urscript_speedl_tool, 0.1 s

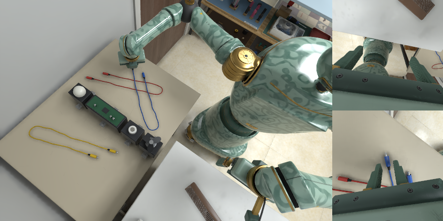R -84 742 530, -6 96 27, 98 0 22, 27. L 270 534 17, 6 99 12, -81 -2 58, 110. Base. Camera 775, 10 92 37, 99 -11 0

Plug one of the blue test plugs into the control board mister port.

speedl(in_tool([-0.001, -0.001, 0.049, 0.00, 0.00, 0.00]), a=5) # right
rq_move(191) # right
speedl(in_tool([0.000, 0.000, 0.000, 0.00, 0.00, 0.00]), a=5) # left
rq_move(0) # left
set_base([0.000, 0.000, 0.00])
